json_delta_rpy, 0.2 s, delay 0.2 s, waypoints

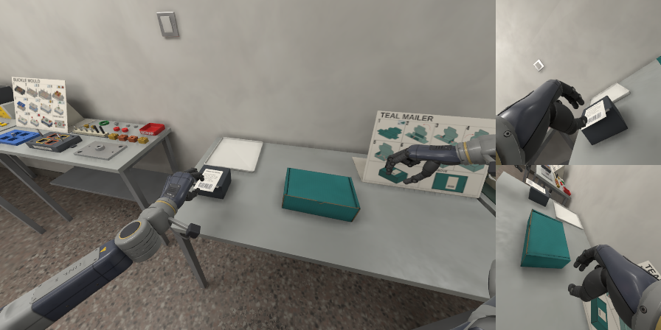R 510 -500 167, 15 14 -98, 72 66 21, 36, tips 15 22 124, 23 72 125, 6 73 125, -10 40 66, -22 39 60. L 537 142 126, 72 -20 -67, -65 17 -74, 22, tips 15 -28 124, 24 -65 126, 6 -65 125, -10 -40 66, -21 -39 59. Base. Head -2 38. Camera 118 -8 539, 78 -3 -62, -4 -100 0

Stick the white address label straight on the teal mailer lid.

{"right": {"position": {"x": 0.7, "y": 4.2, "z": 0.9}, "rotation": {"roll": 0.5, "pitch": 0.5, "yaw": 0.0}, "grip": 0.38, "thumb": {"thumb_x": 0.1, "thumb_y": -0.2, "thumb_z": 0.0}, "index": {"index_x": 0.0, "index_y": 0.5, "index_z": 0.1}, "middle": {"middle_x": 0.0, "middle_y": 0.2, "middle_z": 0.0}, "ring": {"ring_x": 0.0, "ring_y": 0.0, "ring_z": 0.1}, "little": {"little_x": 1.0, "little_y": 0.0, "little_z": -0.4}}, "left": {"position": {"x": 0.4, "y": 3.9, "z": -1.4}, "rotation": {"roll": -0.4, "pitch": 0.1, "yaw": 0.1}, "grip": 0.22, "thumb": {"thumb_x": -0.2, "thumb_y": -0.4, "thumb_z": 0.2}, "index": {"index_x": 0.4, "index_y": -0.9, "index_z": 0.4}, "middle": {"middle_x": 0.0, "middle_y": 0.1, "middle_z": 0.0}, "ring": {"ring_x": 0.0, "ring_y": 0.0, "ring_z": 0.2}, "little": {"little_x": 0.2, "little_y": 0.0, "little_z": 0.0}}, "head": {"pan": 0.3, "tilt": 0.1}}
